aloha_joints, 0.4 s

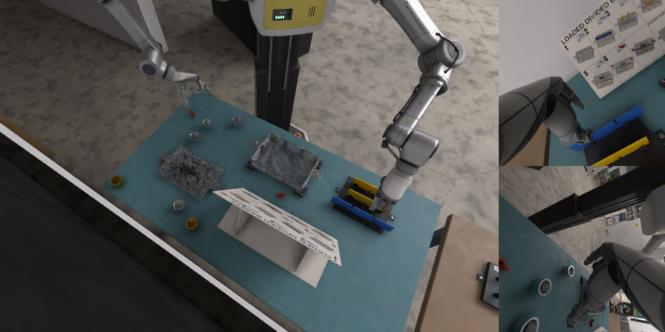R joints -8 109 -78 128 8 30 -46, 196 -400 1009, 49 27 -83, -48 87 0, 74, tips 9 -10 133, 17 112 134, 6 47 80, -11 43 72. L joints 47 45 -59 86 57 -40 10, 735 196 995, 6 -5 -100, -78 63 -8, 27, tips 13 -19 134, 16 -78 135, 7 -47 80, -10 -43 71. Torso joints 925. Base. Camera 1017 -243 1843, -49 3 -87, 11 99 -3
[0.813, 0.793, -1.023, 1.506, 1.001, -0.694, 0.181, 0.26, 0.013, -0.019, 0.134, 0.016, -0.078, 0.135, 0.007, -0.047, 0.080, -0.010, -0.043, 0.071, -0.136, 1.902, -1.354, 2.226, 0.146, 0.519, -0.806, 0.71, 0.009, -0.010, 0.133, 0.017, 0.112, 0.134, 0.006, 0.047, 0.080, -0.011, 0.043, 0.072, 0.925, 0.000, 0.000, 0.000]

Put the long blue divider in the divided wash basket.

[0.793, 0.764, -1.035, 1.452, 0.989, -0.659, 0.153, 0.10, 0.016, -0.033, 0.134, 0.016, -0.068, 0.136, 0.007, -0.047, 0.080, -0.010, -0.043, 0.071, -0.136, 1.902, -1.354, 2.226, 0.146, 0.519, -0.807, 0.71, 0.009, -0.010, 0.133, 0.017, 0.112, 0.134, 0.006, 0.047, 0.081, -0.011, 0.043, 0.072, 0.925, 0.000, 0.000, 0.000]
